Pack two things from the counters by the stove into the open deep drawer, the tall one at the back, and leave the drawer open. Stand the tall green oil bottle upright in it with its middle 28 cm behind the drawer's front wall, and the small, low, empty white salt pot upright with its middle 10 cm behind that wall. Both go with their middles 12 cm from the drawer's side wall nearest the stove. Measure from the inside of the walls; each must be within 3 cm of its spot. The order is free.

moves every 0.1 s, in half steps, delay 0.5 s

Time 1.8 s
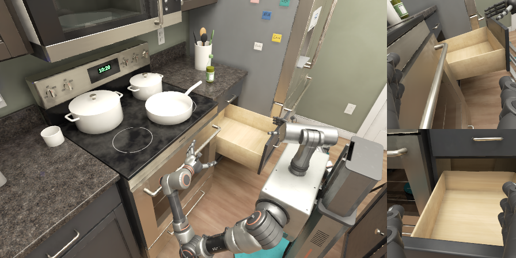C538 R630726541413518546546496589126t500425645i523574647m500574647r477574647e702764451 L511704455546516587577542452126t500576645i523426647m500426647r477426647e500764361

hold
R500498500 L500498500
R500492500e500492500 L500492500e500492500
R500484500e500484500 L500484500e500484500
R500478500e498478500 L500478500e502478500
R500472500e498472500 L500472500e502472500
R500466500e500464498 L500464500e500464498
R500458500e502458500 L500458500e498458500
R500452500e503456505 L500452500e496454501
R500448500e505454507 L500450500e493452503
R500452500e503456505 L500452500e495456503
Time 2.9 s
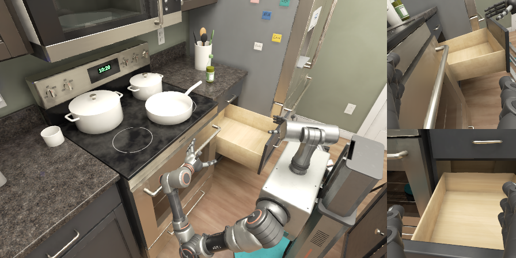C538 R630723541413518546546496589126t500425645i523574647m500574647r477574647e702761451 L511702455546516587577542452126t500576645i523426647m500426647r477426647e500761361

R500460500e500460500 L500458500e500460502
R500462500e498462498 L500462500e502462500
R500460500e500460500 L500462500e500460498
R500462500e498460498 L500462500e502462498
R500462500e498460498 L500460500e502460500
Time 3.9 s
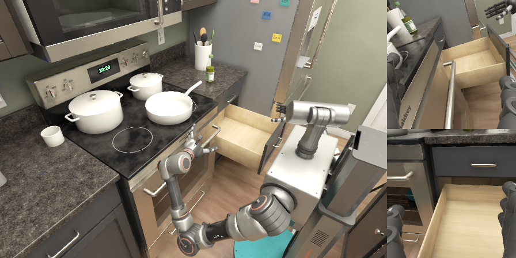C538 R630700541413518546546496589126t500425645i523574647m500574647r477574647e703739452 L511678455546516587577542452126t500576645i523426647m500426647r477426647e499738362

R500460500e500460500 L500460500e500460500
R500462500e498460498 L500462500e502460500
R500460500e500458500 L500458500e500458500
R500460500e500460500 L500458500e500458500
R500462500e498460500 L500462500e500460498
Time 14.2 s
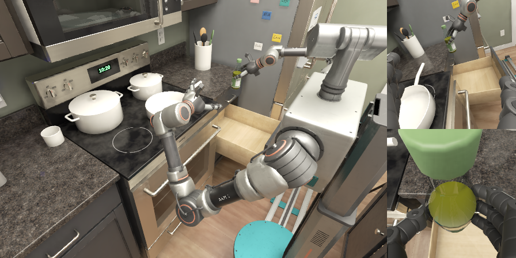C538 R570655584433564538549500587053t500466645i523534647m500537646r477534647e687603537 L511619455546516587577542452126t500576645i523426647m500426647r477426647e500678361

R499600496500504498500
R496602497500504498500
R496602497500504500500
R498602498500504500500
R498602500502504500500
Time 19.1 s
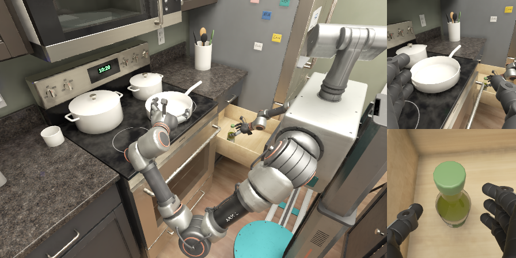C538 R576765577438565544557500582088t500449645i523551648m500554647r477551647e663668526 L475620429509511599599512489105t500562646i523439647m500439647r477439647e503680337

R501424470500490500500e535450512 L448504437493468483500
R499424467498488498500 L450506435493468483500
R498426465498488498500 L452506435492466485500
R496426465498488498500 L454506434492466485500
R497426467498488498500 L458506434492468485500
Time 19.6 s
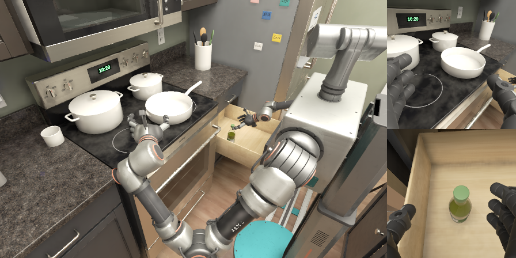C538 R578743571436565540553500585099t500441645i523558647m500557646r477557647e681661523 L458621411482516597598496519103t500560646i523440647m500440647r477440647e505678323

R497426467498488500500 L460506435490468486500e502480466
R497426467498488498500 L462506435490466486500
R497424467498488498500 L464506435490466486500
R496424465500488498500 L466508436490468486500
R494428465498488498500 L468508436490468486500
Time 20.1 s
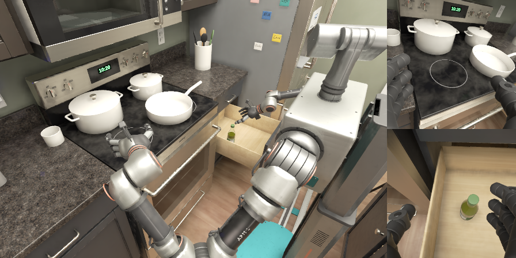C538 R578722562433567533544499590099t500441645i523558647m500557646r477557647e689646527 L444623393457527586586483548107t500563645i523439646m500439646r477439646e507673311

R493432466498488498500e442346535 L470506438490468486500e496472477
R499428471498490498500e455366513 L472508439490470486500
R501428468498490498500 L474508435488468486500
R501424468498490498500 L476506433488468486500
R501428468498488498500 L478506434488468488500
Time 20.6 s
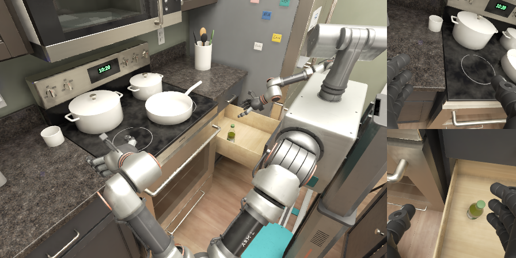C538 R577701552431568525534499594099t500441645i523558647m500557646r477557647e689621535 L433625375438541567564478573107t500564645i523438646m500438646r477438646e507667301

R499438471498490498500 L478508436488466488500
R496448477500492498500 L478510436486466486500e493466481
R497462483500494500500 L480510434486468486500
R500474490498496500500 L482508434486468488500
R501486496 L484508435486468488500
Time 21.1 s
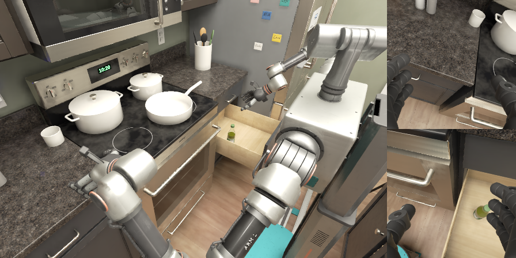C538 R577681543431570518524500597099t500441645i523558647m500557646r477557647e678586538 L426627356428555542537479591107t500564645i523438646m500438646r477438646e507659294

R498496500500498500500 L484508435486468488500
R498500500 L484508439488470488500
L485508445489472490500e500450476
L489506458491478492500e502452478
L495504471493486495500e500470488
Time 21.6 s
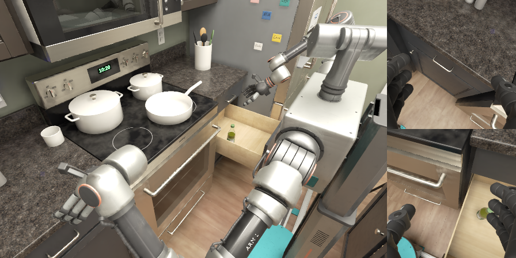C538 R576671538431571513519500598099t500441645i523558647m500557646r477557647e674568533 L420630339427566514508487599107t500564645i523438646m500438646r477438646e505649288

L498502486
L499502496
hold
hold
hold
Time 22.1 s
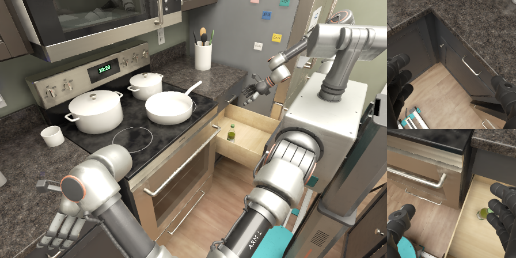C538 R576670538431571513518500598099t500441645i523558647m500557646r477557647e673567533 L416632322434574487480499598107t500564645i523438646m500438646r477438646e505637283

B500503496
B500509488
B500517478
B500526468
B499534459
B497540451
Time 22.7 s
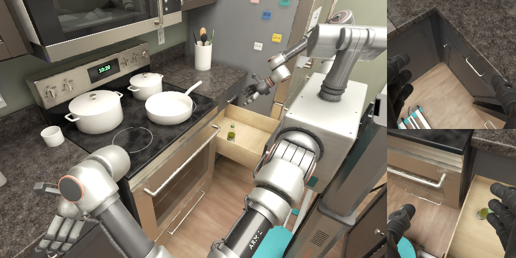C538 R576670538431571513518500598099t500441645i523558647m500557646r477557647e673567533 L416633321434574486478500598107t500564645i523438646m500438646r477438646e505636282

B495547443
B493553436
B489558431
B485561427
B481563424
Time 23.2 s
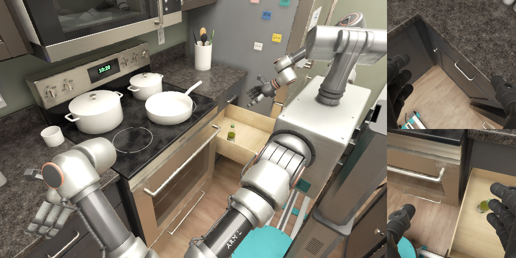C538 R584670532432571519528500596099t500441645i523558647m500557646r477557647e680567518 L404632332433574492488500599107t500564645i523438646m500438646r477438646e488636285

L500500500500500500500 B477564422
B473564421
B469561422
B467557424
L500498498 B465552428
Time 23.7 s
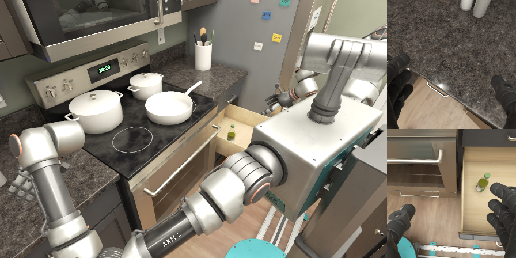C538 R604670509439571535550500586099t500441645i523558647m500557646r477557647e693567471 L380633359433574508513500599107t500564645i523438646m500438646r477438646e450636293

B465546433
B467540438
B468534445
B472527453
B477521461
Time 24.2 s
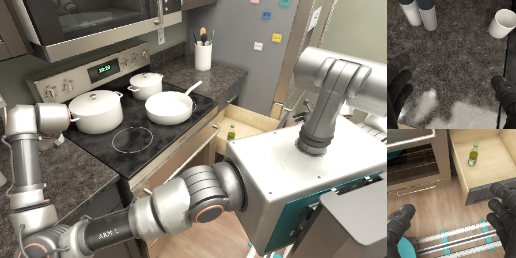C538 R623670472451571551572500570099t500441645i523558647m500557646r477557647e699567406 L367633388438574526539500592107t500564645i523438646m500438646r477438646e414636307

B482515470
B487510480
B494505490
hold
hold
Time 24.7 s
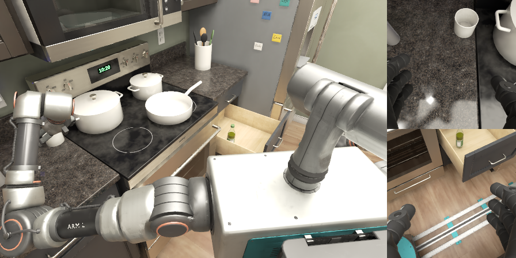C538 R639670429465571562587500549099t500441645i523558647m500557646r477557647e697567352 L370633412447574541561500579107t500564645i523438646m500438646r477438646e397636319

hold
hold
hold
hold
hold
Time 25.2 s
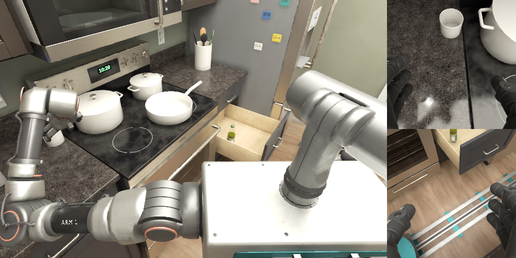C538 R642670417469571564590500543099t500441645i523558647m500557646r477557647e696567336 L373632418450574544566500575107t500564645i523438646m500438646r477438646e394636324

hold
hold
L498500502
L487506508500504500500
L471512518498510500500
